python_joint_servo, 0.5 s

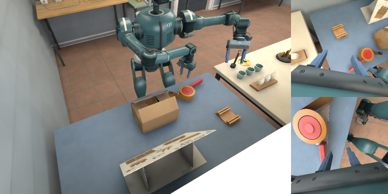R joints 86 -15 -97 93 -94 85 161, 265 158 101, 0 -2 -100, -79 -61 1, 45. L joints 95 92 -76 119 -84 78 7, 416 385 279, 46 -17 -87, -37 -93 -1, 75. Torso joints 348. Base. Camera 1107 -315 891, -66 14 -74, 23 97 -2
right.servo_j([1.509, -0.268, -1.698, 1.626, -1.634, 1.478, 2.813])
right.gripper.move(0.045)
left.servo_j([1.657, 1.602, -1.320, 2.073, -1.474, 1.355, 0.114])
left.gripper.move(0.075)
torso.move(0.348)
base.move(0.000, 0.000, 0.000)

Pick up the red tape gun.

right.servo_j([1.509, -0.268, -1.698, 1.628, -1.635, 1.479, 2.814])
left.servo_j([1.658, 1.603, -1.319, 2.075, -1.474, 1.355, 0.116])
base.move(0.022, 0.068, -0.175)
